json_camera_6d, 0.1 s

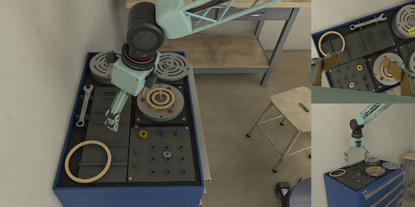R -96 17 865, -21 56 80, 45 -67 59, 160. Camera 763, 0 -67 -74
{"arm": {"position": [-0.096, 0.017, 0.865], "rotation": [-0.866, -0.488, 0.110, 0.452, -0.669, 0.590], "gripper": 0.160}}

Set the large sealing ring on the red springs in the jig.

{"arm": {"position": [-0.134, 0.049, 0.838], "rotation": [-0.941, -0.331, -0.066, 0.211, -0.729, 0.651], "gripper": 0.160}}
